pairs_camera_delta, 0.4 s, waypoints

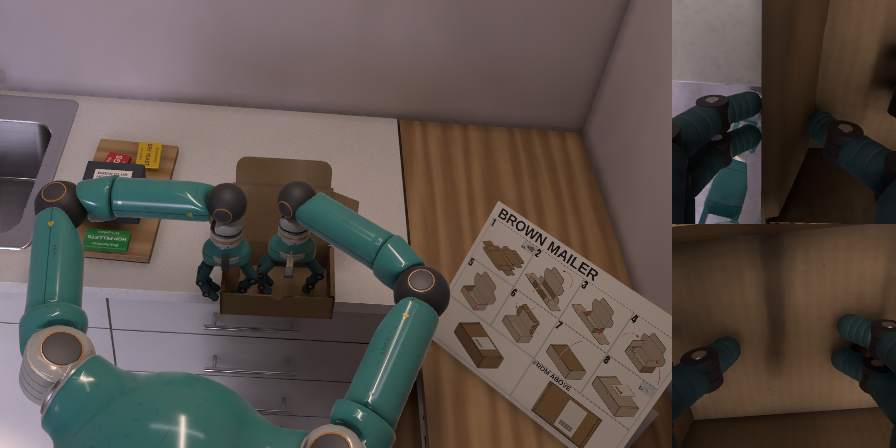R -95 124 1763, -11 71 69, -99 -9 -6, 58, tips 0 -36 144, 12 40 146, -12 38 146. L -213 130 1724, -9 71 70, 100 5 7, 27, tips 0 22 145, 12 -21 146, -12 -22 146. Base. Camera 2246, 9 -72 -69

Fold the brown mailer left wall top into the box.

R: position x=+1 y=+4 z=+5 rotation rx=-0.3 ry=+0.2 rz=-0.2 grip=+10 thumb thumb_x=+0 thumb_y=-7 thumb_z=+1 index index_x=+0 index_y=+2 index_z=+1 middle middle_x=+0 middle_y=+4 middle_z=+1 | L: position x=-2 y=-1 z=+2 rotation rx=+0.0 ry=-0.1 rz=+0.1 grip=-19 thumb thumb_x=+0 thumb_y=-8 thumb_z=-2 index index_x=+0 index_y=+5 index_z=-1 middle middle_x=+0 middle_y=+4 middle_z=-1 | base forward=+0 left=+0 turn_left=+0.0
